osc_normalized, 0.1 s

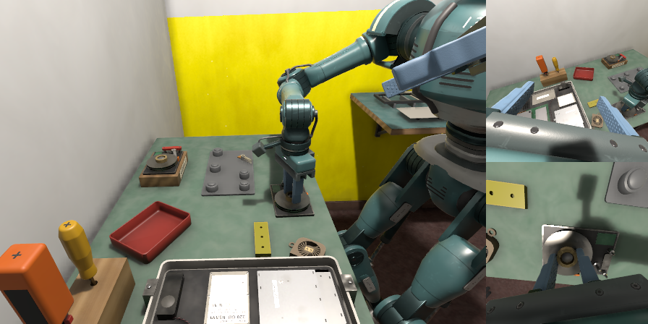R 423 -22 36, 0 0 -100, 13 -99 0, 33. L 431 269 381, 81 -36 -46, -54 -78 -33, 110. Base. Camera 657 532 461, -17 -86 -49, -98 22 -3

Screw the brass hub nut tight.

[0.001, 0.002, 0.003, -0.002, 0.003, -0.325, 1.00, 0.000, 0.000, 0.000, 0.000, 0.000, 0.000, -1.00, 0.000, 0.000, 0.000]
